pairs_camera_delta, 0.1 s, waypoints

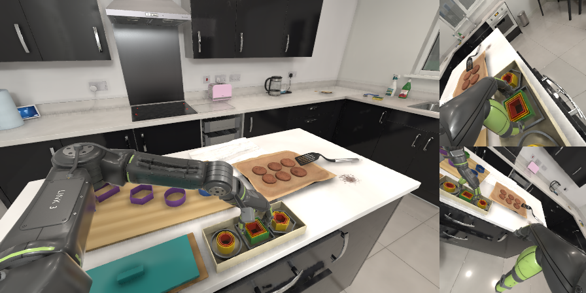R 418 143 245, 0 89 46, -16 -45 88, 96, tips 15 -12 123, 21 106 124, 4 106 125, -13 107 122, -28 104 102. L 101 233 538, 1 89 46, -92 19 -35, 55, tips 15 -12 124, 23 -82 126, 7 -82 125, -10 -43 56, -22 -42 51. Base. Camera 1438, 0 -89 -46

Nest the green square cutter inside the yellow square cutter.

R: position x=+1 y=+1 z=+1 rotation rx=-0.1 ry=+0.8 rz=+0.3 thumb thumb_x=+0 thumb_y=+0 thumb_z=+0 | L: position x=+0 y=+1 z=+1 rotation rx=+0.1 ry=-0.8 rz=-0.4 grip=-15 thumb thumb_x=+0 thumb_y=-9 thumb_z=+0 index index_x=+1 index_y=+4 index_z=+0 middle middle_x=+0 middle_y=+4 middle_z=-1 ring ring_x=+0 ring_y=+0 ring_z=+0 little little_x=+0 little_y=+0 little_z=+0 | base forward=-1 left=+0 turn_left=+0.0
